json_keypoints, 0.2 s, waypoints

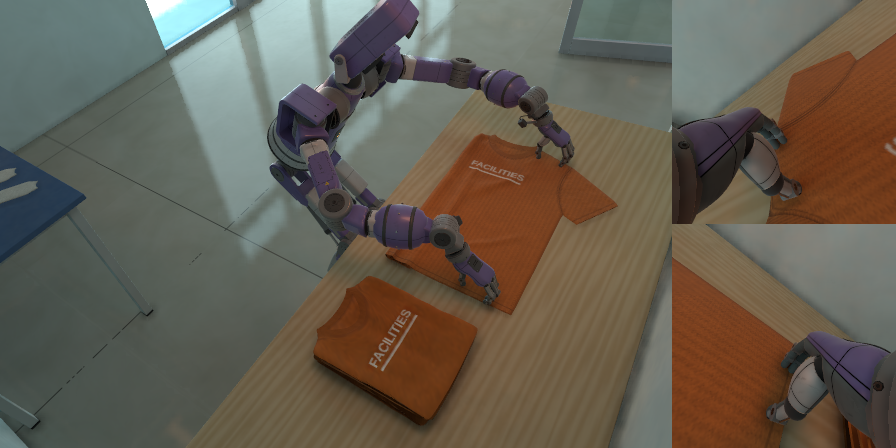R 703 -304 16, 0 0 -100, 100 1 0, 60, tips 15 9 124, 21 85 125, 4 84 125, -12 84 121. L 700 308 16, 0 0 -100, -100 0 0, 61, tips 15 -9 125, 21 -85 125, 4 -84 125, -13 -85 121. Base. Camera 899 -1063 1134, -44 50 -74, 82 57 -10
{"right": {"points": [703.3, -303.3, 135.7, 663.1, -303.9, 15.7, 743.5, -303.3, 15.8], "thumb": [14.7, 8.9, 124.3], "index": [21.1, 84.5, 125.1], "middle": [4.2, 84.1, 124.9], "ring": [-12.1, 84.5, 121.2]}, "left": {"points": [699.9, 308.0, 135.9, 659.9, 308.2, 15.9, 740.4, 308.2, 16.0], "thumb": [14.8, -9.0, 124.6], "index": [21.1, -84.6, 125.2], "middle": [4.1, -84.4, 125.4], "ring": [-12.9, -85.1, 121.2]}, "base": [0.0, 0.0, 0.000]}

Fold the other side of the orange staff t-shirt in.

{"right": {"points": [703.3, -303.3, 133.8, 664.7, -304.0, 13.9, 741.6, -303.4, 13.8], "thumb": [14.7, 11.9, 124.3], "index": [21.1, 81.5, 125.1], "middle": [4.2, 82.1, 124.9], "ring": [-12.1, 81.5, 121.2]}, "left": {"points": [700.1, 308.0, 134.9, 661.5, 308.2, 14.9, 738.9, 308.2, 14.9], "thumb": [14.8, -11.0, 124.6], "index": [21.2, -81.6, 125.2], "middle": [4.1, -81.4, 125.4], "ring": [-12.9, -82.1, 121.2]}}
